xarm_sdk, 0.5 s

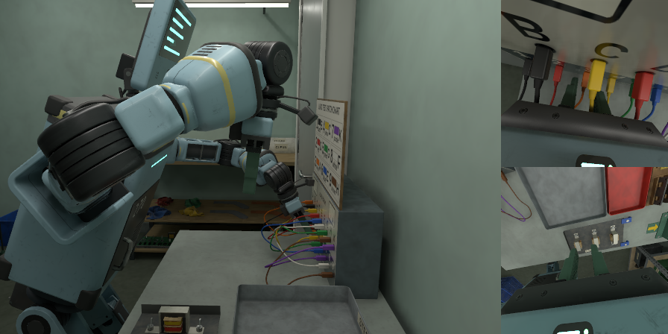R 396 -344 349, -12 1 -99, -1 -100 0, 25. L 588 208 62, 50 -2 -87, -2 -100 1, 25. Base. Camera 399 -988 508, 0 98 -19, 100 0 0
right.set_servo_cartesian([396.0, -343.7, 349.4, -179.8, 6.7, -0.6])
right.set_gripper_position(191)
left.set_servo_cartesian([588.1, 207.5, 62.1, 179.4, -29.9, -0.7])
left.set_gripper_position(192)
base.move(0.0, 0.0, 0.0)

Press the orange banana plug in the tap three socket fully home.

right.set_servo_cartesian([395.7, -343.7, 349.6, -179.8, 6.7, -0.6])
left.set_servo_cartesian([544.8, 207.8, 165.8, 179.3, -30.1, -0.6])
